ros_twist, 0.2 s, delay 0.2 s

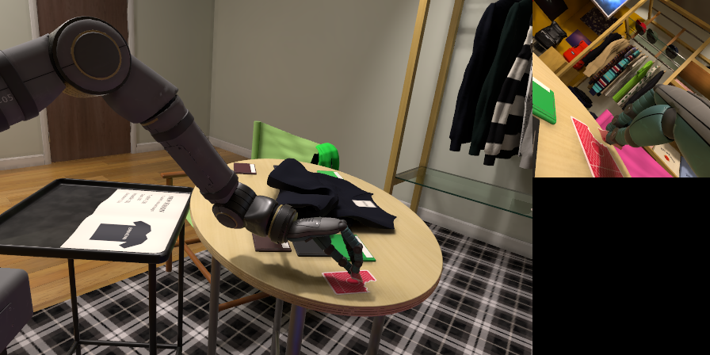R 269 -551 830, -23 -64 -73, -24 -69 68, 0, tips 12 34 106, 19 42 106, 4 43 106. Camera -277 -382 1145, 95 -3 -31, 0 -100 8

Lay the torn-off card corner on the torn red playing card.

twist: {linear: {x: 0.003, y: 0.001, z: 0.000}, angular: {x: 0.00, y: 0.00, z: 0.00}}
gripper: {position: 0.000}
thumb: {thumb_x: -0.005, thumb_y: -0.022, thumb_z: 0.000}
index: {index_x: 0.002, index_y: 0.029, index_z: 0.008}
middle: {middle_x: -0.001, middle_y: 0.010, middle_z: 0.003}
